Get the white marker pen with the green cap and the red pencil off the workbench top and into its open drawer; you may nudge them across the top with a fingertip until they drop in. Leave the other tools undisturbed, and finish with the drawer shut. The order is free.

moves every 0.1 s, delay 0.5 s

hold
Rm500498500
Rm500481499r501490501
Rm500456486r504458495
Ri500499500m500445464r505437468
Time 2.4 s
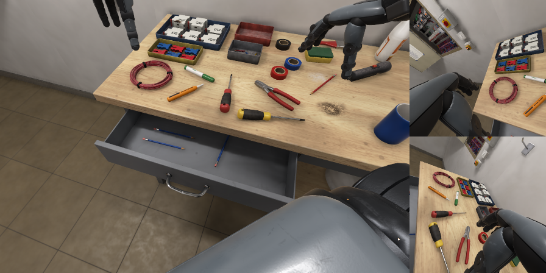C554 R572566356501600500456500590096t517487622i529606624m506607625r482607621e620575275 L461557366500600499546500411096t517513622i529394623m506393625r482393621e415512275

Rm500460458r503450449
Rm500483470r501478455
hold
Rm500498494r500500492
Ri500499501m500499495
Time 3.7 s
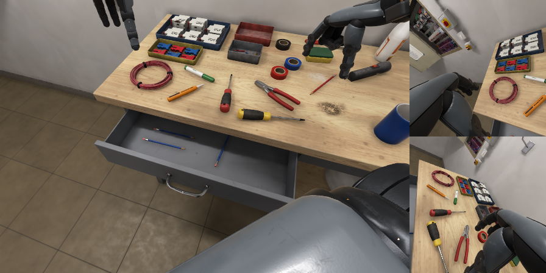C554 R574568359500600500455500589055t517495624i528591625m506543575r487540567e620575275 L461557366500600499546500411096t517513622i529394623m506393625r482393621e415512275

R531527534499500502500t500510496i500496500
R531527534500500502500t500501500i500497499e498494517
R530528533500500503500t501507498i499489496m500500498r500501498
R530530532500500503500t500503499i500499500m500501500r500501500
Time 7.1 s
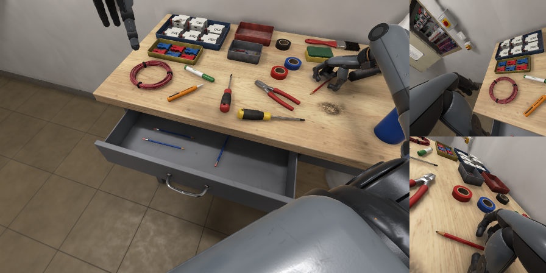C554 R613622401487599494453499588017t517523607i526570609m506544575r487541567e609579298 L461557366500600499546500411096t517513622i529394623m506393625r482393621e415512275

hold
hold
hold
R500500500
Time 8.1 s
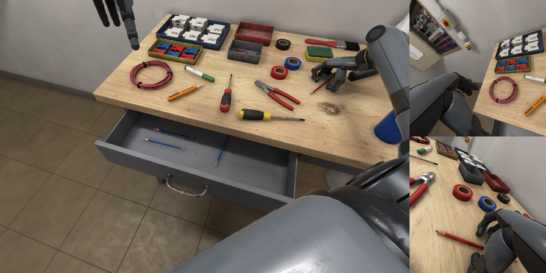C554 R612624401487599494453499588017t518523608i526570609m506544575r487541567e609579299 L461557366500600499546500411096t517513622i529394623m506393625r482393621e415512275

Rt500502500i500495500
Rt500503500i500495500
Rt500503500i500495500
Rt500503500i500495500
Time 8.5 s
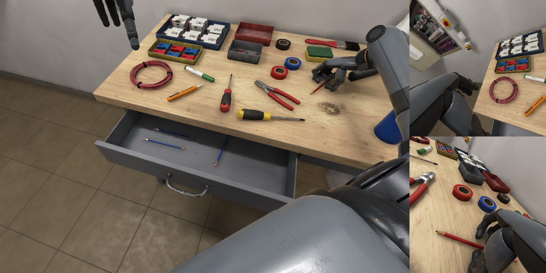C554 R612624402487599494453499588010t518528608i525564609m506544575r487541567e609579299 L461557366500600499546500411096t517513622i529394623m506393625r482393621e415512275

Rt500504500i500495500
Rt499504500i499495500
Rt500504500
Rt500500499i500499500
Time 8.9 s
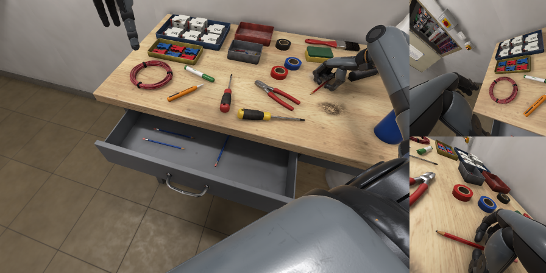C554 R612624401487599494453499588004t518530608i525557609m506544575r487541567e609579299 L461557366500600499546500411096t517513622i529394623m506393625r482393621e415512275

Rt501502499i500498498m500500499r500500499
Rt501503498i500497497m500500497r500500497
R500500500t500505499i499496498
R500498500m500500497r500500497
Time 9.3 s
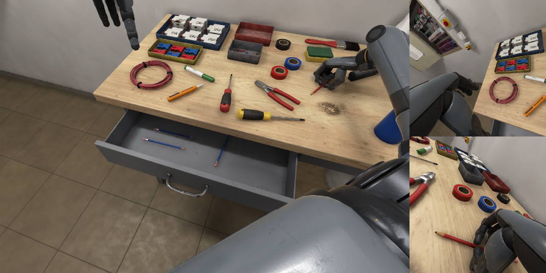C554 R612624401487599494453499588000t518534608i524552609m506544575r487541567e609579299 L461557366500600499546500411096t517513622i529394623m506393625r482393621e415512275

R500497500t500504499m500500497r500500497
R500495500t501505498i500495497m500500497r500500497
R499495500i499494496m500500497r500500497
R499496500t501506498i499493496m500500497r500500497
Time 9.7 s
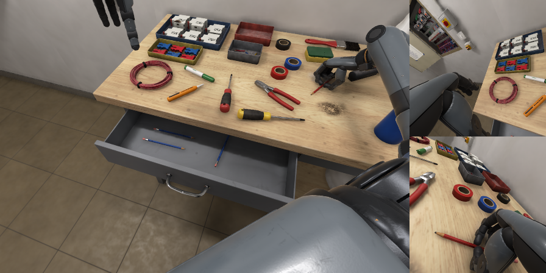C554 R612624401487599494453499588000t518534607i524551608m506544573r487541565e609579299 L461557366500600499546500411096t517513622i529394623m506393625r482393621e415512275

Rm500500497
Rt501504498i500496497r500501498
Rt501503499m500501499r500501500
Rm500501501 L500499500
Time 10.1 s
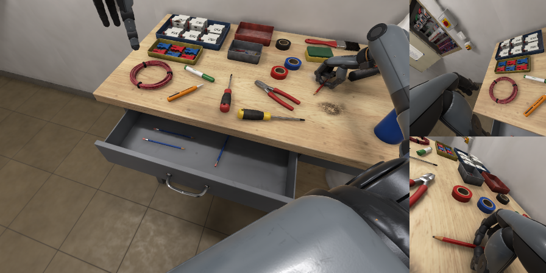C554 R612622402487599494453499588000t517535607i524551609m506544569r487541561e609579299 L461557366500600499546500411096t517513622i529394623m506393625r482393621e415512275

R500496499i500496498m500500501r500500501e500496500 L500495500e500496500
R500489499m500500501r500500501e500489500 L500489499e500489500
R500481500e500482500 L500482499e500482500
R500475500e501478500 L499476499e501478500
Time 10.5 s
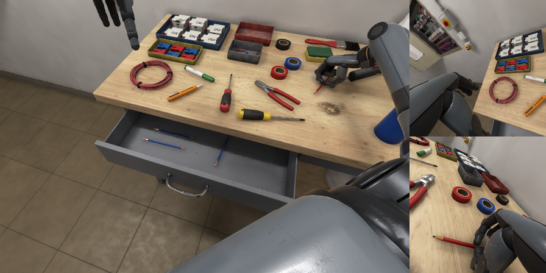C554 R612622402487599494453499588000t517535608i524551609m506544566r487541558e609579299 L461557366500600499546500411096t517513622i529394623m506393625r482393621e415512275

R500474499e501478500 L499474500e501478500
R500478499e500479500 L500478500e500479500
R500479500e500479500 L500479500e500479500
R500479500e500479500 L500480500e500479500
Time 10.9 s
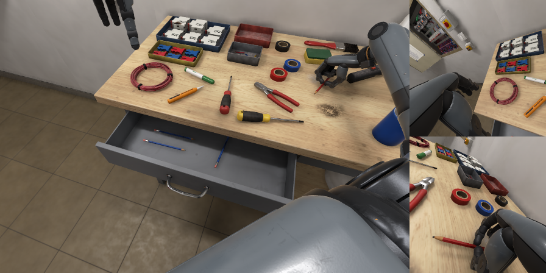C554 R612622401487599494453499588000t517535608i524551610m506544567r487542559e609580299 L461556366500600499546500411096t517513622i529394623m506393625r482393621e415513275

R500479500e500479500 L500479500e500479500
R499479500e500479500 L500479499e500479500
R499480500e500480500 L500480499e500480500
R500480500e500480500 L500480500e500480500
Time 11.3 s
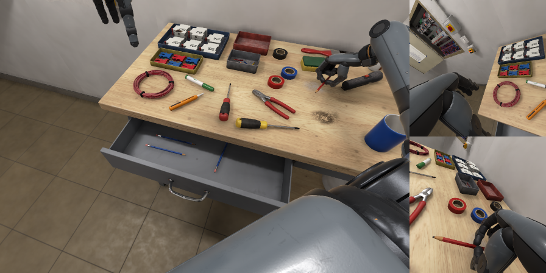C554 R612620401487599494453499588000t517535608i524551610m506544567r487542559e610578299 L461555366500600499546500411096t517513622i529394623m506393625r482393621e415512275

R500482500e500481500 L500482500e500481500
R500486500e499483500 L500486500e499483500
R500493499e499489500 L499493500e499489501
hold
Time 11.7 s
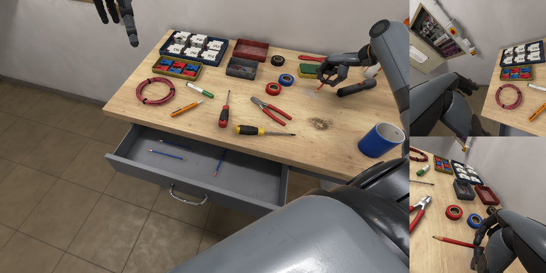C554 R612620402487599494453499588000t517535608i524551610m506544567r487542559e610578299 L461555366500600499546500411096t517513622i529394623m506393625r482393621e415512275

R500500500
hold
hold
R490500495
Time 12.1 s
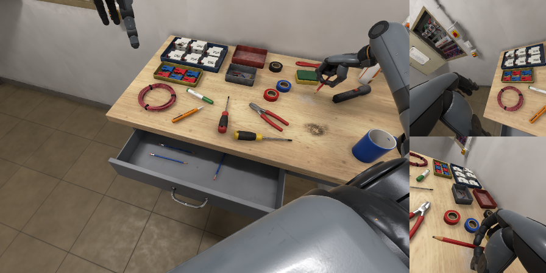C554 R612621402487599494453499588000t517535608i524551610m506544567r487542559e609579299 L461556366500600499546500411096t517513622i529394623m506393625r482393621e415513275

R478501490 L500499499
R467501486501503500500
R459501483501506500500t502504499i500495497
R453503480501508501500t502504498i500495496
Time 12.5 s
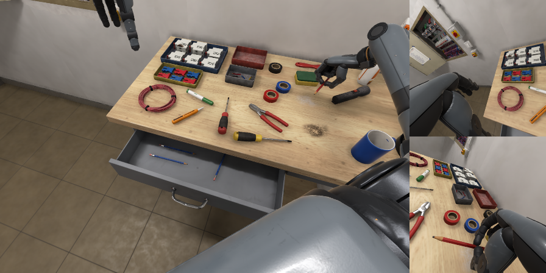C554 R612622401487599494453499588000t517535608i524551610m506544567r487542559e609579299 L461557366500600499546500411096t517513622i529394623m506393625r482393621e415512275

R451503479501509501500t502505498i500494496m500500499r500501499
R451503479500509501500m500500498r500501498
R451503480500509501500t501506497i499493495m500500497r500501498
R451503480501509501500r500500498
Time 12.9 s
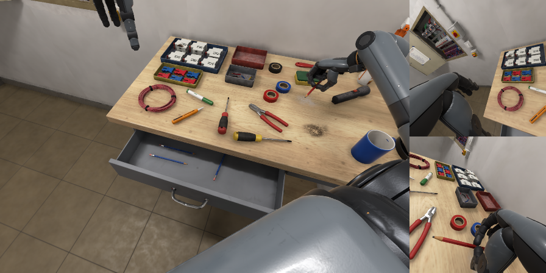C554 R604623398487599495454499589000t517535608i524551610m506544567r487542559e611582292 L461557366499600499546500411096t517513622i529394623m506393625r482393621e415512275

R451503479501509501500
R451503479501510501500r500500499
R451503480501510501500
R451503480501509501500
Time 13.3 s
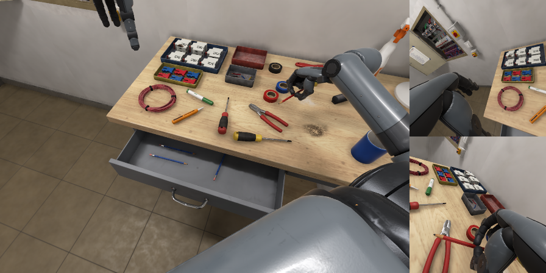C554 R583624390487599498466498594000t518535608i524551609m506544566r487542559e612588280 L461557366500600499546500411096t517513622i529394623m506393625r482393621e415512275

R451503480501509500500
R451503480501509500500
R452503480501509500500
R452503480500509500500
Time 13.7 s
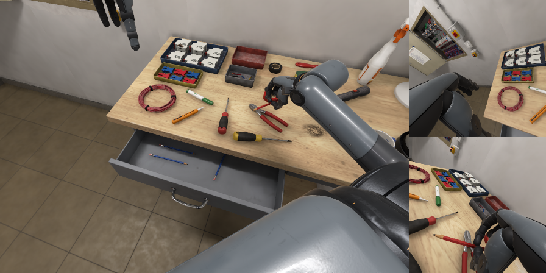C554 R560626380486599502482495598000t517535608i524551609m506544564r486543556e609594274 L461557366499600499546500411096t517513622i529394623m506393625r482393621e415512275

R451503480500509500500
R451503480501509500500
R452503480501509500500 L500500500
R452503480501509500500e465516513
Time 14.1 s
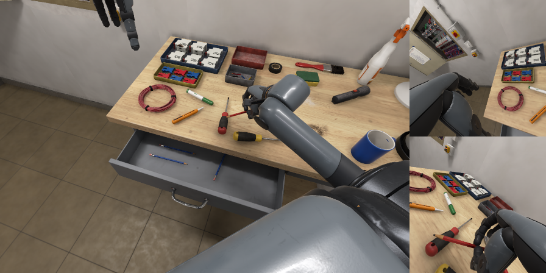C554 R541627372486599506495493600000t517535608i524551609m506544564r486543556e601603273 L461557366499600499546500411096t517513622i529394623m506393625r482393621e415512275

R451503480501509500500e462514514
R451504480501509500500e458513512
R451504480501509500500e455511509
R452508480500509500500e455508506
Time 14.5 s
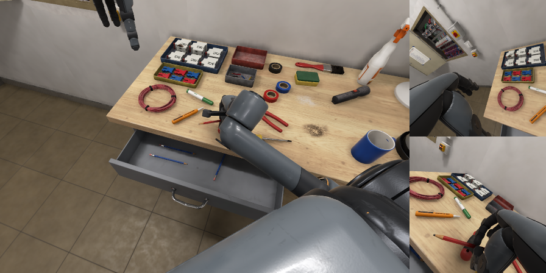C554 R520628364486599509509492599000t517535608i524551609m506544564r486543556e589612277 L461557366499600499546500411096t517513622i529394623m506393625r482393621e415512275

R455514481500509500500e457505502
R462526483501510499500e465504497
R470537486501510499500e473503494
R481544492499508501500e484502492
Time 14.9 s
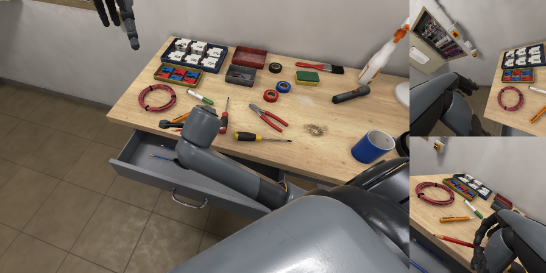C554 R496630354488598513525490596000t517535608i524551609m506544564r486543556e572618283 L461556366499600499546500411096t517513622i529394623m506393625r482393621e415512275

R492548497497507502500e492502491
R499549499492505505500e502501498
R501547500486502508500e511498511
R502545502484500509500e513496514
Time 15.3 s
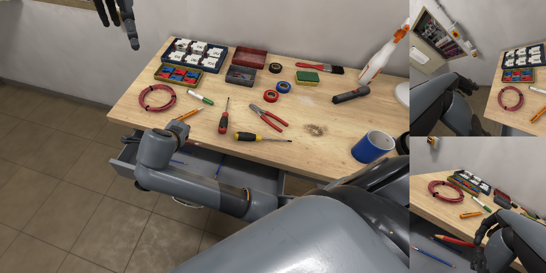C554 R478638346491598516539488591000t517535608i524551609m506544564r486543556e554621284 L461557366500600499546500411096t517513622i529394623m506393625r482393621e415512275

R502544502484500508500e508498507
R501542501487500507500e502500501
R501539500490500506500
R501534500494500503500
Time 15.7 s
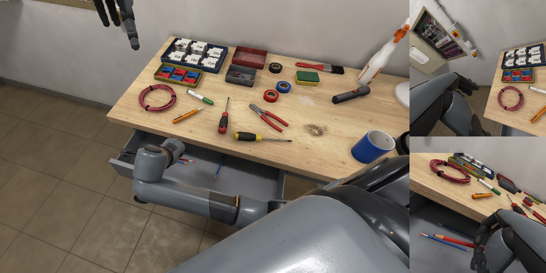C554 R474659345488599509547498588000t517535608i524551609m506544564r486543556e550621281 L461556366500600499546500411096t517513622i529394623m506393625r482393621e415512275

R501528500
R500521500e499499504
R500515500t502505498e502498506
Rt502503499i500495496e502498504
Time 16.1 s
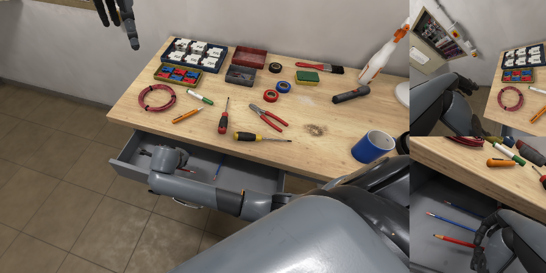C554 R474678345477597488546522586000t517535608i524551609m506544564r486543556e553620285 L461557366499600499546500411096t517513622i529394623m506393625r482393621e415512275

R500502500t501503499i499496497m500500502r500500502
R500500500r500499502
Rm500500503r500499503
Rt501502500i500497498m500500501r500500501
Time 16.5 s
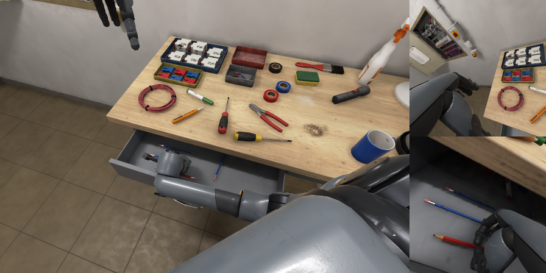C554 R474689345475596485546525585000t517535608i524551609m506544564r486543556e551620285 L461557366500600499546500411096t517513622i529394623m506393625r482393621e415512275

R500499500t500501500i500499499m500500499r500500499
Rt500499500i500501500r500501498
R500498500t500499500i500501500
R500497500t500498500i500502500
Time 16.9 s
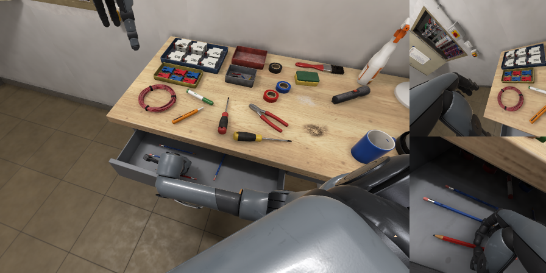C554 R474691345476596485546525585000t518535608i524551609m506544565r487542558e552620286 L461557366500600499546500411096t517513622i529394623m506393625r482393621e415512275

R500491500t500497500i500503500
R500482499t500494500i501510500m500499503r500499503
R500469499502500500500t500489500i501514500m500500506r500498506
R500459499504500498500t500487500i502516499m500499507r500498507
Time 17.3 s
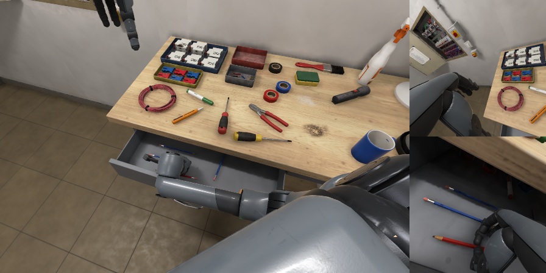C554 R474691345476596485546525585000t517534608i524552610m506544565r486542558e552620286 L461557366500600499546500411096t517513622i529394623m506393625r482393621e415512275

R500455498509500495500t500491501i501511500m500500506r500499505e503499503
R499454498514500492500t500497500m500500504r500500503e500498506
R499454498516500491500t500501499r500500502e497498507
R498454498515500491500t500501499e494498508
